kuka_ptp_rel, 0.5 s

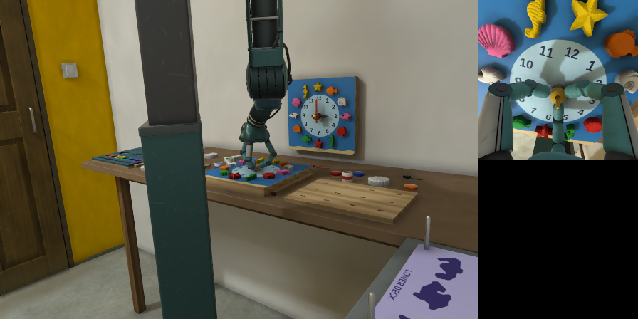R joints -78 3 82 31 -57 128, 107 370 36, -1 1 -100, 49 -87 -1, 26, tips 0 -23 135, 17 10 136, -18 10 136. Torso joints 827. Base. Camera -71 -733 325, 11 97 -22, 99 -13 -6

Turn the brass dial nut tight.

PTP_REL {A1 3.20, A2 5.16, A3 -6.66, A4 8.62, A5 -16.20, A6 -27.17}
GRIP(28.3)
SET_thumb({thumb_x 0.0, thumb_y 0.2, thumb_z 1.0})
SET_index({index_x 0.7, index_y 1.0, index_z 0.0})
SET_middle({middle_x -0.8, middle_y 1.0, middle_z -0.2})
